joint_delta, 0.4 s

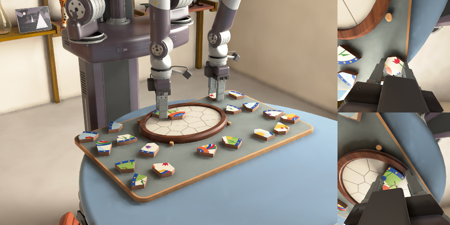R joints -33 23 50 105 0 2 151, 284 -42 48, 0 0 -100, -89 46 0, 64. L joints 10 36 37 124 -1 -17 -111, 266 223 33, 0 -1 -100, -97 22 0, 48. Torso joints 680. Base. Camera 1406 -833 688, -73 53 -43, 59 81 0

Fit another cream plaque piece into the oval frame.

R504460507510504522492499 L490456483534500527510491 T498 B500500500
